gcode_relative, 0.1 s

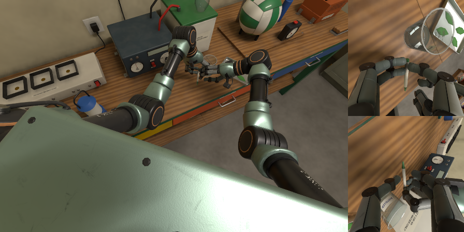R 598 32 88, -2 77 -63, -24 61 75, 22, tips 0 -20 145, 12 19 146, -12 19 146. L 646 71 64, 22 -31 -92, 11 -93 34, 2, tips 0 12 129, 12 -8 130, -12 -8 130. Camera 112 19 660, 39 13 -91, 32 -95 0

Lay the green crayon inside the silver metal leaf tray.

T1 G91 G1 X0.5 Y3.3 Z-4.6 A0.1 B-0.2 C0.3 S22.4
T2 G91 G1 X0.0 Y0.0 Z0.0 A0.0 B0.0 C0.0 S0.0
